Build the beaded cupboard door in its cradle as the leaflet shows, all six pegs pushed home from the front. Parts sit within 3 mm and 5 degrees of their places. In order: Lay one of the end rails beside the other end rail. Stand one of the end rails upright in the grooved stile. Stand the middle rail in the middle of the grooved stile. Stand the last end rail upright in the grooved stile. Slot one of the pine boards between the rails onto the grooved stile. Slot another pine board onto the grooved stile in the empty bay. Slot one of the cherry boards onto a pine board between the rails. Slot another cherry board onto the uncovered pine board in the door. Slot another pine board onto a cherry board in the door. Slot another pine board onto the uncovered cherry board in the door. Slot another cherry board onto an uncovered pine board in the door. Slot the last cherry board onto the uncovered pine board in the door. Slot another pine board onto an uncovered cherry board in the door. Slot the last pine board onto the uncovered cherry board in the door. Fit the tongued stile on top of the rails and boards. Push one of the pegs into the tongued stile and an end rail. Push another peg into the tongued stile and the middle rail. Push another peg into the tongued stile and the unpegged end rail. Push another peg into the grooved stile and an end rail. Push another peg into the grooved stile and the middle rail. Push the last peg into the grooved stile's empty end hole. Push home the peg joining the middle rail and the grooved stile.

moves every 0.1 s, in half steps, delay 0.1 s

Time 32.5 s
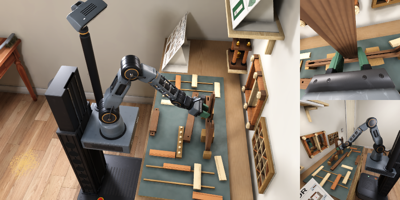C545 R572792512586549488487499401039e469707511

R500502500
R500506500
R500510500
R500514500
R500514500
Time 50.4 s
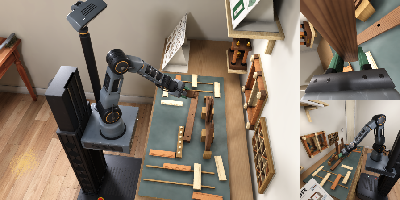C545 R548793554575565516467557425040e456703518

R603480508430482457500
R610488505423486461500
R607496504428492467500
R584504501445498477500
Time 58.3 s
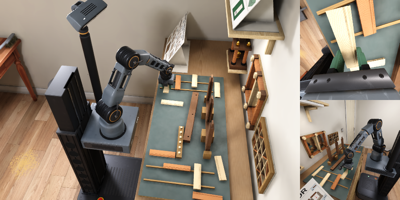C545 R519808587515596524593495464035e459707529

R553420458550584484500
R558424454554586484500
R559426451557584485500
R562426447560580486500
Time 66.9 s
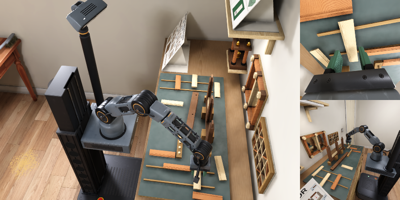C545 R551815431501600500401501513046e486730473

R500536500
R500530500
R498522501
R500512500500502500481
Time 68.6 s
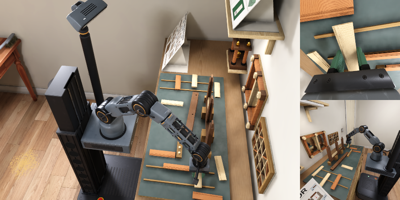C545 R551814431506600496400506506035e484726474

R503402521473438470500
R502402532463424468500
R501406541455418470500
R500410548448418473500
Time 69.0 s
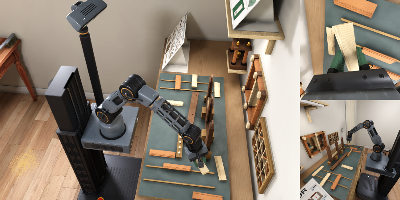C545 R551792438534592481416521450035e468710486

R499414555443420476500
R497420561436424476500
R499424564433428478500
R500432562434438482500
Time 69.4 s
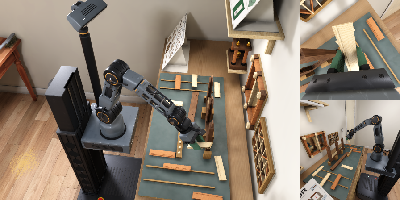C545 R551774451565570470462495408035e450701499

R501442559440446484500
R503446560440450484500
R502446563435454484500
R505446568433458483500
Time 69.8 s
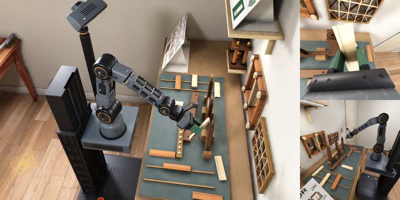C545 R551761465584546470495453412035e438699505

R511444576425458480500
R518444586415456478500
R533458586410462477500
R552476580411468479500
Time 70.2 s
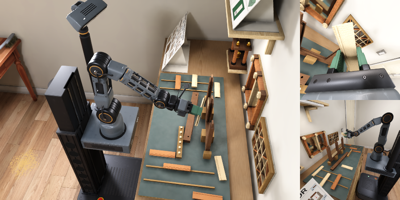C545 R555749483597514479504410457035e435699506

R569504559427478485500
R572528533446488492500
R559532513470496496500
R538526500488498499500
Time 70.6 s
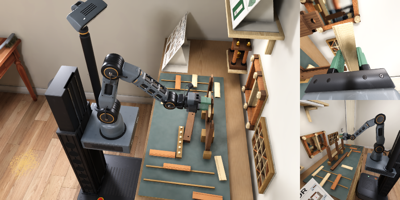C545 R569753492599500486500400499035e453701505

R516514497
hold
R500500500
hold
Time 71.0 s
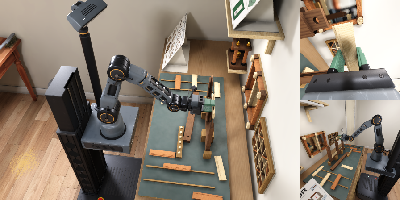C545 R571755491599499487499400500035e456702504

hold
R499504498
R499508498499502498500
R499516498
R499522498
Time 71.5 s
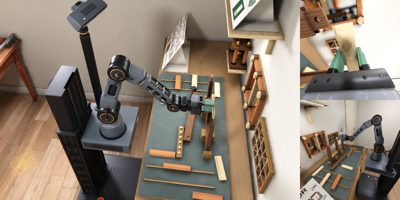C545 R571756491599499486499400500035e457703504

R499526498
R499528498
R500524500
R498518501
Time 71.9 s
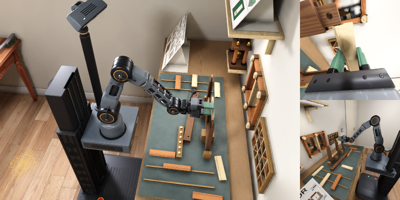C545 R571762491599499486499400500035e461704504

R498516501
R500512500
R502508499
R500506500
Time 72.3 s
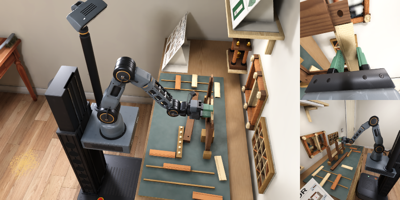C545 R571765491599499486499400500035e463704504

R500504500
hold
hold
hold
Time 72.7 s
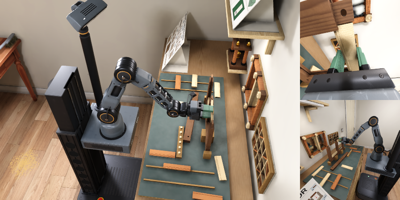C545 R571766491599499486499400500035e463705504

R500508500
R500518500
R500536500
R500550500
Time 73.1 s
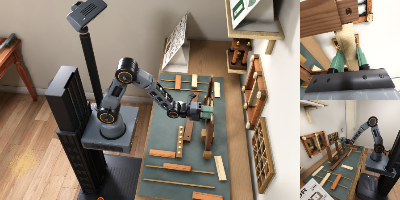C545 R571768491599499486499400500035e465705503

R502556499
R502560499
R500562500
R500562500
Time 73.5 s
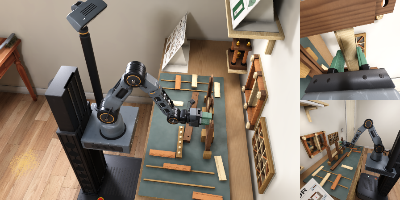C545 R571783491599499486499400500035e477712502

R500560500
R500558500
R500552500
R500542500
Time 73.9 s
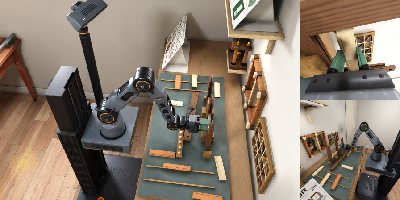C545 R571796491599499486499400500035e486720501

R500526500
R500512500500500500510
R500504500500500500504
R498502501
